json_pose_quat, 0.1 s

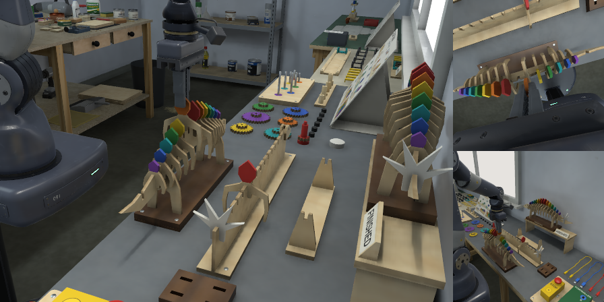R 361 141 224, 0 0 -100, 0 -100 0, 5. Base. Camera 721 -600 491, -30 86 -42, 94 35 4
{"arm": {"position": [0.361, 0.141, 0.224], "rotation": [0.002, 1.000, 0.002, 0.001], "gripper": 0.005}, "base": [0.000, 0.000, 0.000]}

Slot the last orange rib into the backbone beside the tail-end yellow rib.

{"arm": {"position": [0.360, 0.141, 0.213], "gripper": 0.000}}
